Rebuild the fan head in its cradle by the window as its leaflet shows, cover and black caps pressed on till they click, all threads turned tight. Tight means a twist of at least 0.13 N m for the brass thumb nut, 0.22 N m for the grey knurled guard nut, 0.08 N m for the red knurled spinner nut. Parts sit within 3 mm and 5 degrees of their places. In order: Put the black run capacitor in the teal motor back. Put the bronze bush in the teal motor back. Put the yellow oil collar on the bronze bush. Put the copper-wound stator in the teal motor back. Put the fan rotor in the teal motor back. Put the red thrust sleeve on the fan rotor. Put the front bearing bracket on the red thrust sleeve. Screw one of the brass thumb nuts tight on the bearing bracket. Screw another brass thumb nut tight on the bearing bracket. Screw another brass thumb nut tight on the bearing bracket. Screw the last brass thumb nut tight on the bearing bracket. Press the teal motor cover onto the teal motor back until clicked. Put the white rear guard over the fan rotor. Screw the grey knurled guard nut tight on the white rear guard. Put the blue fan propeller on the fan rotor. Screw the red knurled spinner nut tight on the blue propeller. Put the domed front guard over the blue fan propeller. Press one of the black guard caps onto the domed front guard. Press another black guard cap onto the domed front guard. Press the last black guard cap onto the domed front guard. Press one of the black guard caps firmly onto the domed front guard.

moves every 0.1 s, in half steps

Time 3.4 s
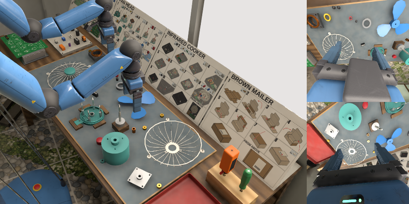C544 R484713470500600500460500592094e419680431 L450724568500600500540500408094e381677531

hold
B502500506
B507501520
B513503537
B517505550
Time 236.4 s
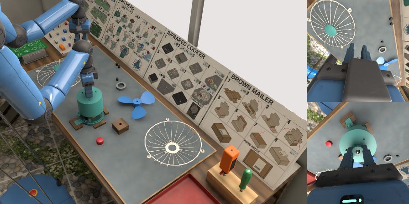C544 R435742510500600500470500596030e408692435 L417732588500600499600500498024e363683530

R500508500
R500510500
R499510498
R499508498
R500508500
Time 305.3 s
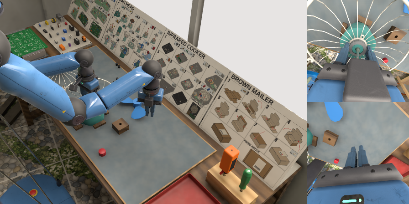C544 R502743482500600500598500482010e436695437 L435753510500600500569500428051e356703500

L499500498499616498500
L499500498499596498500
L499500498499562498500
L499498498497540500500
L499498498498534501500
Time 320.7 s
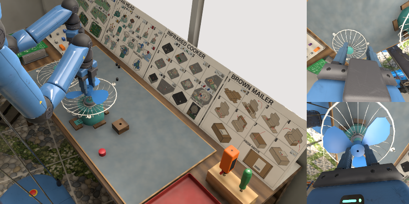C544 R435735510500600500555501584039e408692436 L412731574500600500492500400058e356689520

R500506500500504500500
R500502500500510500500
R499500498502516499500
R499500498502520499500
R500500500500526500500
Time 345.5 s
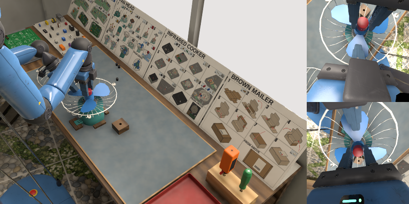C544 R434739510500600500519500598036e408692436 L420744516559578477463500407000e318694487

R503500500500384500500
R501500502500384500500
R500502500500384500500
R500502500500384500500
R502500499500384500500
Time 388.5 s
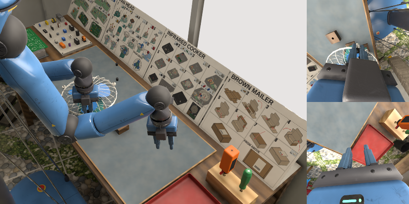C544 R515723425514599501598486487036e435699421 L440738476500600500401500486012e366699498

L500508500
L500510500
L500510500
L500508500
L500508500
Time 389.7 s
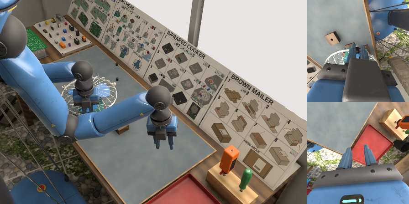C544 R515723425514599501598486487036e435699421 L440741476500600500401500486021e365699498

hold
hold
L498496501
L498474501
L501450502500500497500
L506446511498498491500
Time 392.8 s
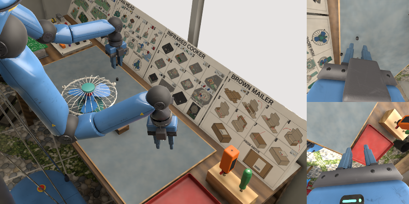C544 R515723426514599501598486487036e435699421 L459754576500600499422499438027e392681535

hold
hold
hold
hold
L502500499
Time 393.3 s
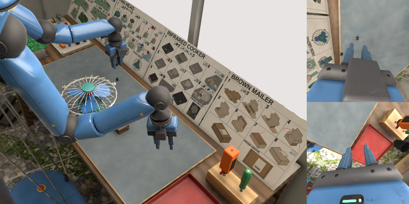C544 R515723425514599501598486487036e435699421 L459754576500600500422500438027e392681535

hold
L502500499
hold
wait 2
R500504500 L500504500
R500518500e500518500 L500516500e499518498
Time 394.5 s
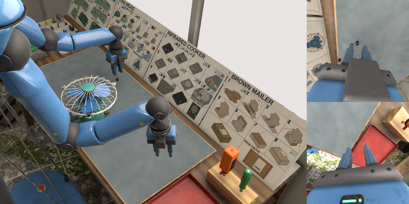C544 R516735425514599501598486487036e435710421 L460766575500600500422500438027e392691535

hold
R499500498
L497500500
hold
hold
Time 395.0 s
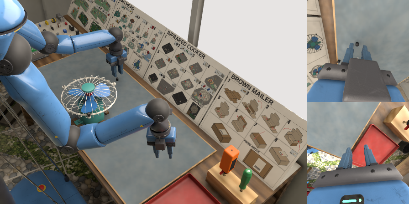C544 R515736425514599501598486487036e435712421 L459767575500600500422500438027e392694535

L498514501
L498526501
L498534501503500500500
L501536502
L500532500500500500500
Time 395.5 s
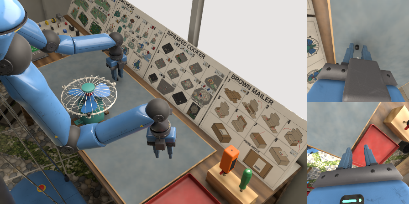C544 R515736425514599501598486487036e435712421 L459774576500600501422500438027e394692536

L500522500
L500512500
hold
hold
L497498500500500500473
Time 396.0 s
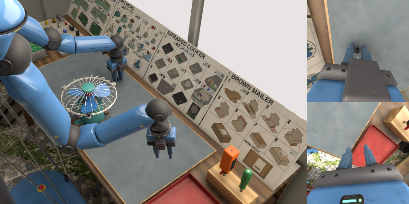C544 R515736425514599501598486487036e435712421 L459777576500600500422500438027e395690537

hold
L500500500
hold
hold
hold
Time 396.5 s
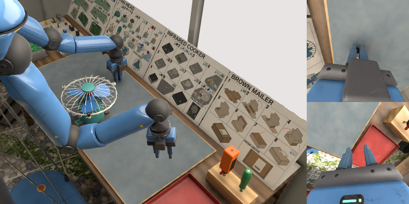C544 R515736425514599501598486487036e435712421 L459777576500600500422500438012e395690537

hold
hold
R498496501 L500494500
R498484501e500486500 L500484500e499486498
R500474500e500474500 L499476498e500472500
R500478500e500474500 L499478498e501472502
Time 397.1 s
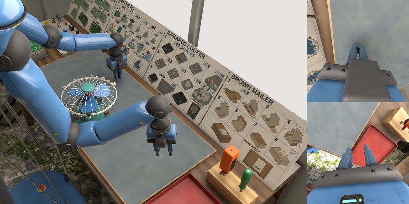C544 R516732425514599501598486487036e435709421 L459774576500600500422500438012e395688537

R499490498e499488498 L497488500e500488500
L500496500
hold
hold
hold
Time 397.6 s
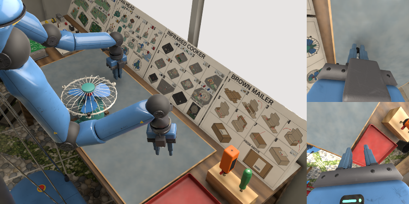C544 R515732425514599501598486487036e435707421 L459773576500600500422500438012e395686537

R479498519495476497464 L501478479500478500500
R459496541492450493500 L502454455500454500500
R444494555488432492500 L501438438500436500500
R436492564484420493500 L503430428500426500500
R432492568483414495500 L504426422498422501500
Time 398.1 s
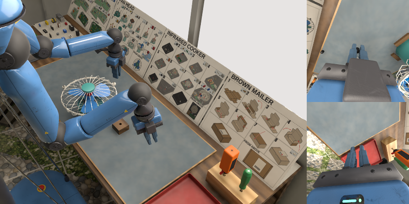C544 R502730439520598499588482544006e423710423 L460758561501600501464501407012e388695528

R434494568483414495500 L505426424498420501500
R436496570483414495500 L507426423498420501500
R433496570483416495500 L507426423498422501500
R431494571486416496500 L505430424498422501500
R431494571488414494500 L503438428498424501500
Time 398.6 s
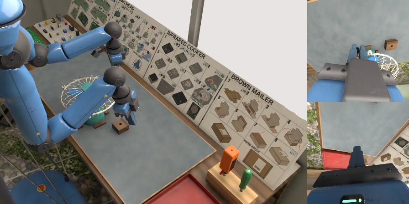C544 R484729459525597502526491596000e411711421 L462739540500600500537500407012e387698519

R433494572492414491500 L502460439500438500500
R432494575497414487500 L502482452500454500500
R433494577502414486500 L502504468498474501500
R432494578503414487500 L502516483
R429494578506412488500 L501512494
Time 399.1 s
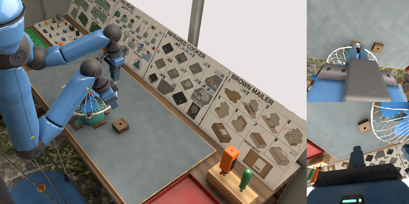C544 R465727480528593522446496584000e403711414 L462737531499600500562500421012e387698514

R429494578508412488500
R428492579511414488500
R425492579512414490500
R422494576515414493500 L500500500
R425494573515418496500
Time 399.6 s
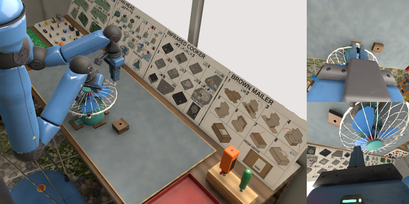C544 R445725501507588548401499516000e403710411 L462737531500600500562500421012e386699514

R435496563512432498500
R449500549510452500500
R470512529506476501500
R486520514
R494514505
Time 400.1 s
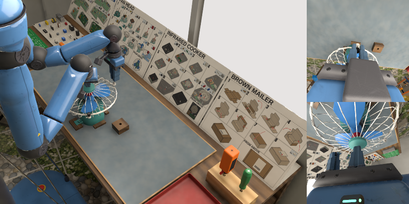C544 R435728510493585552401500486000e406711414 L462737531500600500562500421012e386699514

hold
hold
hold
hold
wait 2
R500500497
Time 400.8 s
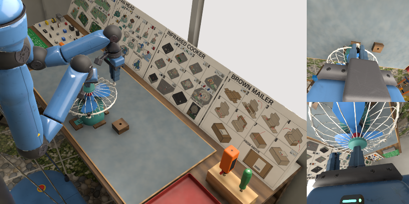C544 R435728510493585552401500487000e406711414 L462737531500600500562500421012e386699514

hold
hold
hold
R500504500
R500512500
R500516500
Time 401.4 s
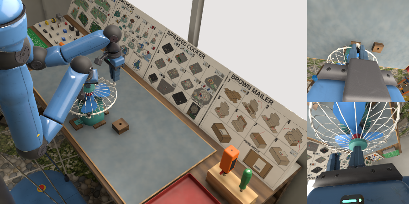C544 R435729510493585553401500487000e406711414 L462737531500600500562500421012e386699514

R500516500
R500520500
hold
R500522500
hold
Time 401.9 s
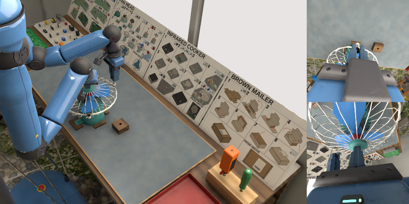C544 R435729510493584554401501487000e405711413 L462737530500600500562500421012e386699514

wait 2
L503502503
L503506503
L503510503
L503510503
L503510503
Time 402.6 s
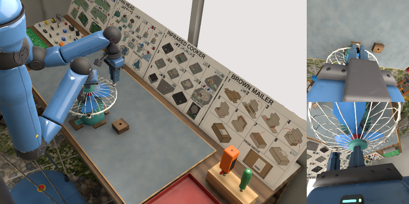C544 R435729510493584554401501487000e405711413 L462738531500600500562500421012e386699514

L501510502
L501512502
L503512503
L504510502
L504510502
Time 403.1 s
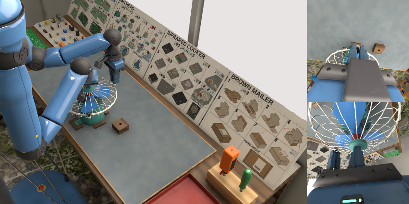C544 R435729510494584554401501487000e405711413 L462741531500600500562500421012e386699514

L503512503
L503512503
L503516503
L503518503
R499524498 L503502503
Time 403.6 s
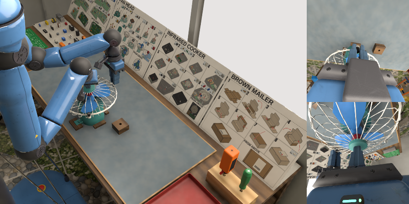C544 R435729510494584554401501487000e405711413 L461742531500600500562500421012e386699514

hold
R500524500
hold
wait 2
L505502503500500500510
hold
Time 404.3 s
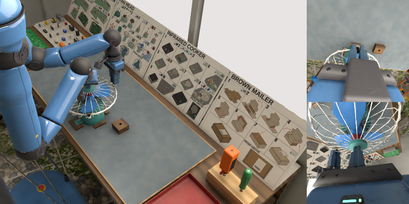C544 R435729510494584554401501487000e405711413 L461742531500600500562500421012e386699514

hold
hold
hold
L501502502
R500518500 L501496502
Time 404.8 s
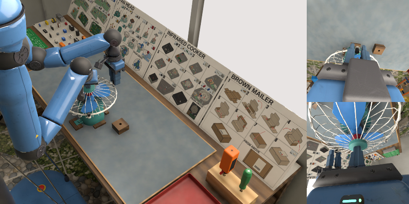C544 R435729510494584554401501487000e405711413 L462742531500600500562500421022e386699514

R500500500 L501476502
R504480499 L501458504
R517470492497502500500 L502456512500498497500
R533478481496506498500 L499464527501494494505
R558496466490516498500 L495480551500478497500
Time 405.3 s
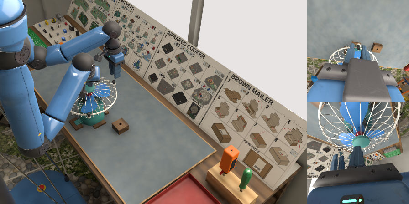C544 R439725508495585552401500489000e406711416 L462733534502600500563499423022e387698516

R579510454483528495500 L491492572498460501500
R592516449479532496500 L489500588498448504500
R595518446478534498500 L490500596500444503500
R595518446478534498500 L491500597500442503500
R596516443479534499500 L489498598500442500500
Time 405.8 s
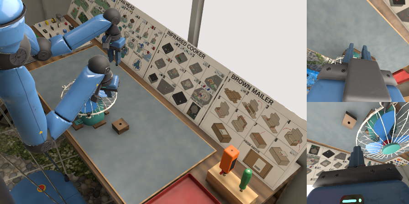C544 R463729494509593535402503518000e410711421 L460732558500600500592500461027e389694526

R594514442479536499500 L488496597500444500500
R590514443478536502500 L490498596500444500500
R588514444478534502500 L488498597503442500500
R582514449481530502500 L488498597503442500500
R562510463487524503500 L491498597500444500500
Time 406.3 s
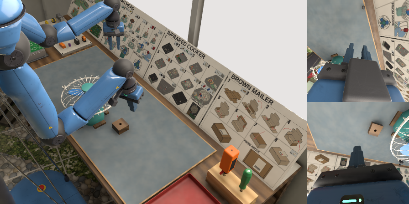C544 R488733478514598513412506546000e421710429 L457731585500600500599500515027e392687540

R540504476491516502500 L490498596500444500500
R518502488494508499500 L489496594502446499500
L489496586502450499500
L491496562500462500500
L495498538500478500500
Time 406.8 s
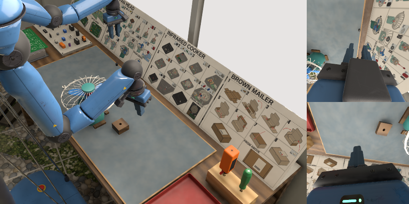C544 R493733475514599508415508553000e424709430 L454731609500600499581500559027e396673555

L500498516502490499500
R502500499 L501498504
hold
hold
L499502498
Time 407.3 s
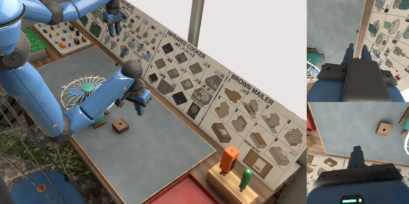C544 R493733475514599508415508553000e424709430 L454731611501600500578500563027e396672556

R500506500e501508502 L500508500e502508499
R500520500e501520502 L500520500e502518499
R500532500e500532500 L500532500e500532500
R500544500e499540498 L500542500e500538500
R500552500e496542498 L500552500e502540499
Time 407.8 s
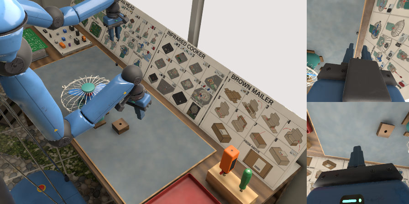C544 R493741475514599508415508553000e424716430 L454738611501600500578500563027e396678556

R500546500e499540498 L500546500e502540499
R499540498e500540500 L500538500e502540499
R499538498e500540500 L500536500e502540499
R499540498e500540500 L500538500e500540500
R500538500e501540502 L500540500e500540500
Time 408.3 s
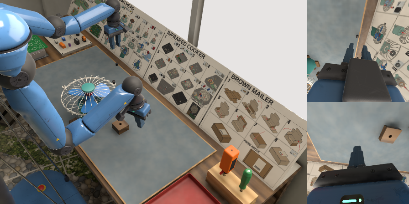C544 R493753475514599508415508553000e424727430 L454750611501600500578500563027e396689556

R500538500e501540502 L500540500e500540500
R500540500e500540500 L500540500e500540500
R498540501e500540500 L499540498e500540500
R497538500e500540500 L499538498e500540500
R499538498e501540502 L500536500e500540500
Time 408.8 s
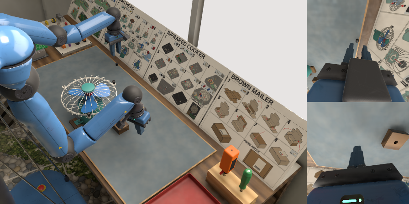C544 R493764475514599508415508553000e424738430 L454761611501600500578500563027e396700556

R502536499e504540502 L500534500e500540500
R500528500e505538503 L500526500e500540500
R500514500e505524503 L500516500e500526500
hold
hold
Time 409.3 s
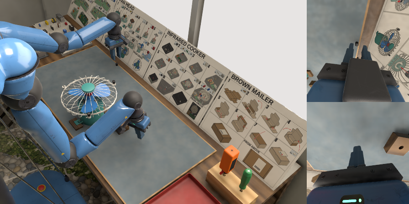C544 R493770475514599508415508553000e424746430 L455767611501600500578500563027e396708556

hold
L499500498
hold
L499508498
L496518498501500502500
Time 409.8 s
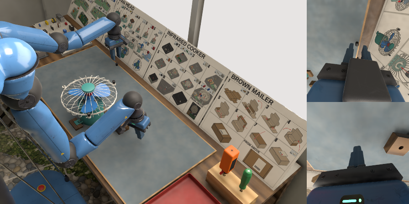C544 R493770475514599508415508553000e424746430 L454768611501600500578500563027e396708556

L496530498
L499538498
L499534498
L500526500
L500516500
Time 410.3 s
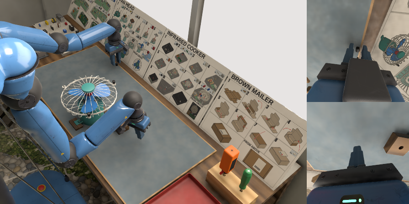C544 R493770475514599508415508553000e424746430 L454777610500600500578500563027e396708556

L500506500
hold
hold
L500500500500502500473
hold
hold
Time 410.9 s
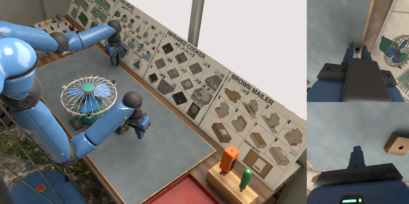C544 R493770475514599508415508553000e424746430 L454778610500600500579500562027e396708556

hold
hold
hold
hold
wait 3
R500498500 L500496500
